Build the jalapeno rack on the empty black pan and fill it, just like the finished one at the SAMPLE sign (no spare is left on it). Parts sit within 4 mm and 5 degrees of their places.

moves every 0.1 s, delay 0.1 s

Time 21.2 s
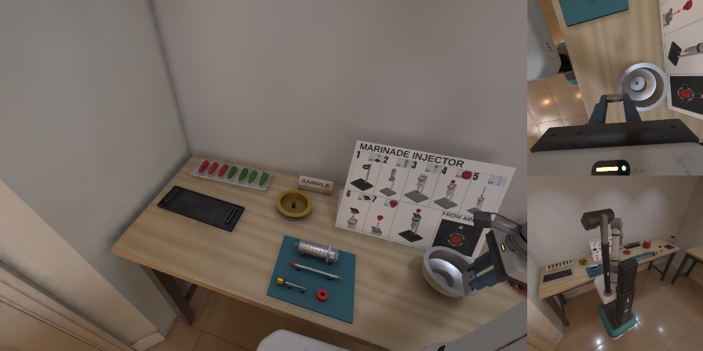C543 R610632311488599502542504591028e558518263 E516543

R454500530500496499500
R453500530501496499500
R452500529501496499500
R452500529500496500500
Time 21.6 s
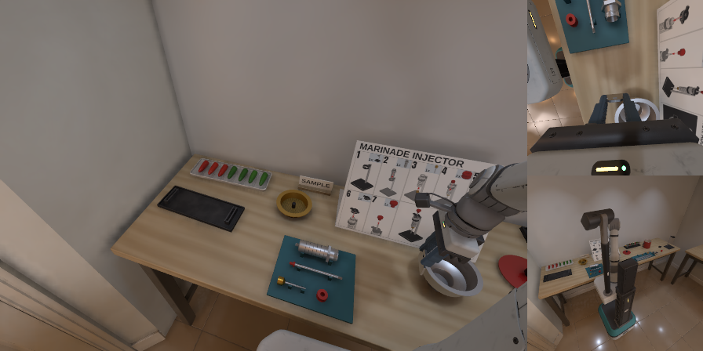C543 R589632323490600501536503593028e552517263 E516543

R452499529501496500500
R452500528501495500500
R451500527501495500500
R451500527501495501500
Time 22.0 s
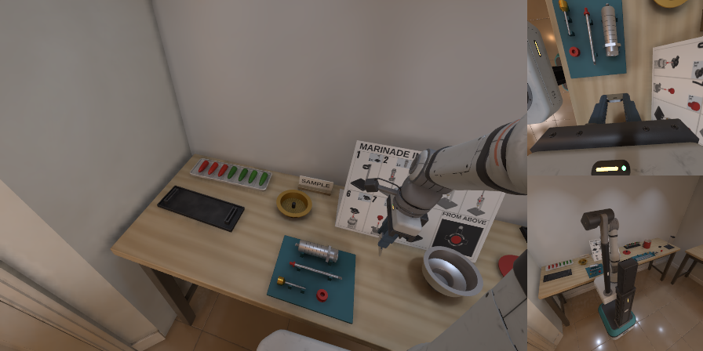C543 R568633335491600500530502595028e549517266 E516543

R450500527502494501500
R450499526502494500500
R450499527502494500500
R450500527501494501500
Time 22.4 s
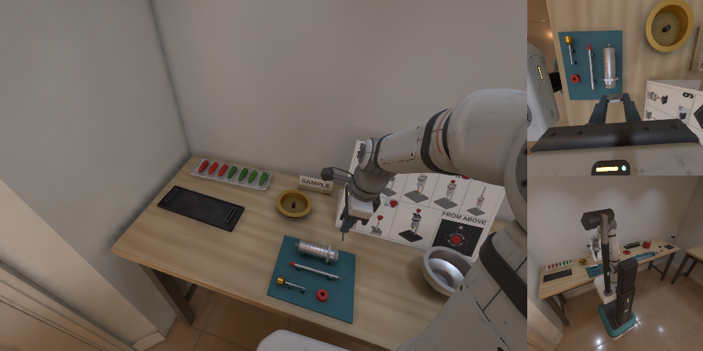C543 R547632346492600501522500598028e545518272 E516543

R450500527501495501500
R450500527502495500500
R450500526502495500500
R449500526501496501500
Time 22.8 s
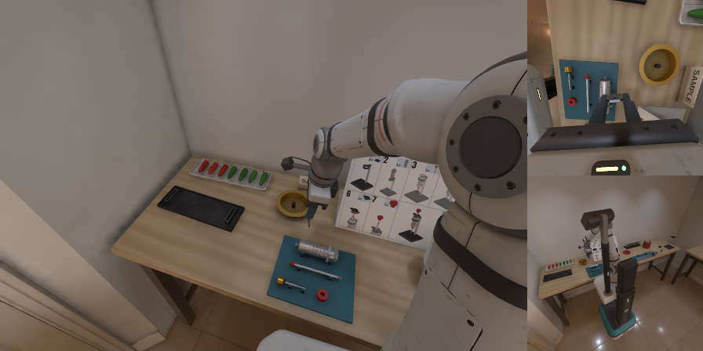C543 R525633357492600503514498599028e539520281 E516543

R449500525501497502500
R448500524
R448499524501499502500
R448500523501500502500
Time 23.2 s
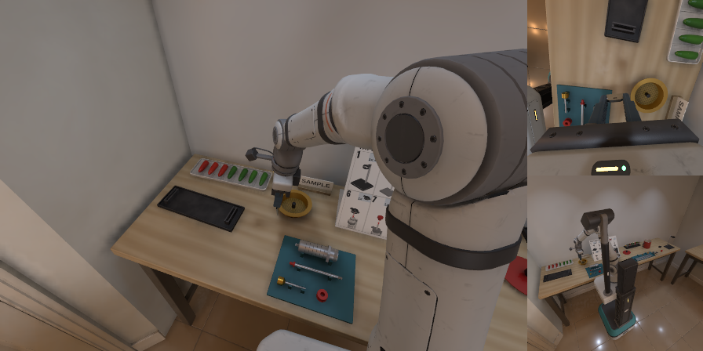C543 R503632367491600503511498599028e531525291 E516543

R448500523501501502500
R447500522501501502500
R447500521501501503500
R447500521501501503500
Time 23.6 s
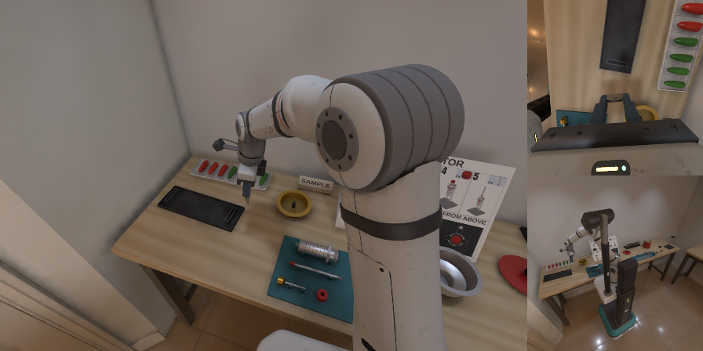C543 R480633376488599504512497599028e521531300 E516543

R448499522501501502500
R448500522501501502500
R448501521501502503500
R448503520501503503500
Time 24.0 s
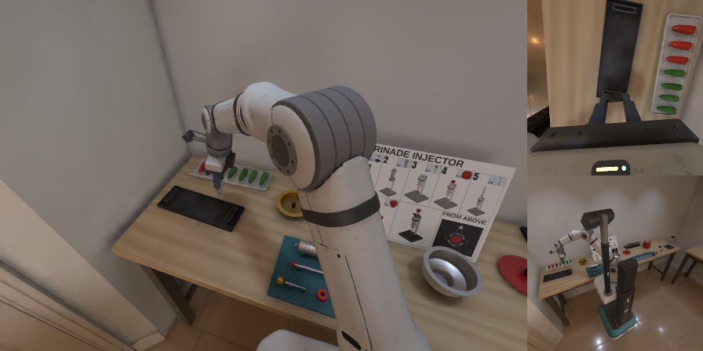C543 R457633385486599506514496599028e509541309 E516543

R449505520501503503500
R450510519500504503500
R451514519500506503500
R451519518500508504500
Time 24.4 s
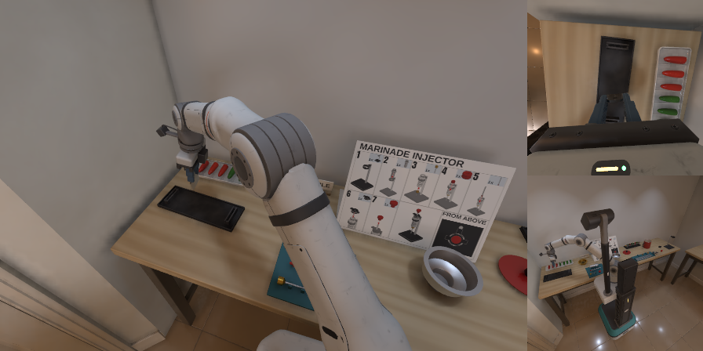C543 R435636393482598507520497598028e497557317 E516543

R453523517500509504500
R455525516500509504500
R459526515500508504500
R473525510500505503500
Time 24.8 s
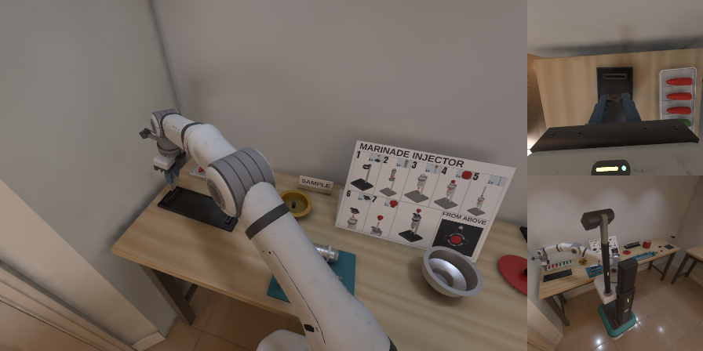C543 R415646400479597509532499595028e485580324 E516543

R489521505
R498511501500501501500
hold
hold
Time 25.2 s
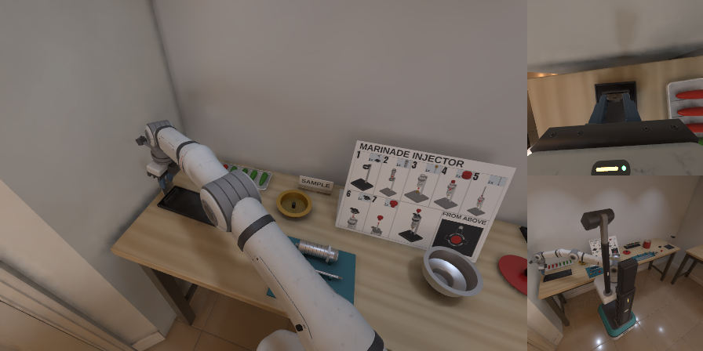C543 R410653402477597509536500593028e483587326 E516543

hold
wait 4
R501501500
R501503500
R501504500
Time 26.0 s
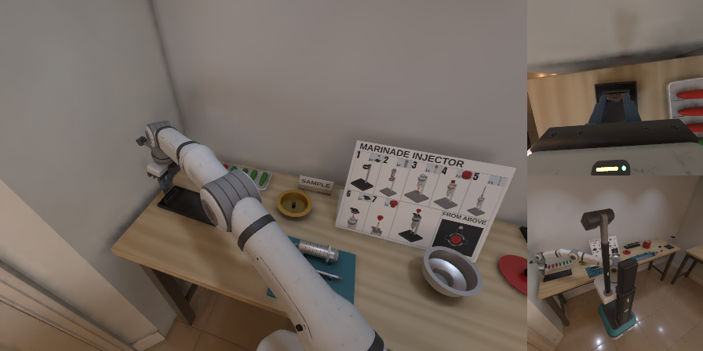C543 R410654402477597509536500593028e483587326 E516543

R501505500
R501505500
R501505500500501500500
R501505500
